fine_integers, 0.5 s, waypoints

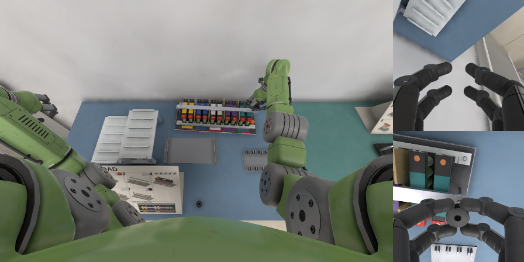R 614 -328 122, -1 0 -100, 11 -99 -1, 5, tips 18 -12 131, 18 9 131, -18 9 131, -18 -10 131. L 400 519 384, 38 32 -87, -65 76 0, 17, tips 18 16 146, 18 -17 147, -18 -17 146, -18 16 146. Base. Head 0 62. Camera 100 0 823, 47 0 -88, 0 -100 0
61402,-32839,12220,-31314,-1715,154,489,1843,-1170,13097,1842,919,13114,-1842,948,13089,-1842,-1008,13111,40018,51889,38377,-9093,24791,2432,1685,1806,1630,14641,1842,-1655,14670,-1842,-1662,14637,-1842,1597,14608,0,0,0,4,10817

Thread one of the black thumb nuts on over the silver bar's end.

61598,-33044,11996,-31354,-1801,38,321,1790,-1042,13032,1842,749,13018,-1842,847,12995,-1842,-908,13011,39889,51979,38382,-9103,24789,2417,1700,1807,1581,14651,1842,-1655,14661,-1842,-1671,14633,-1842,1605,14603,-6,1,-1,27,10808
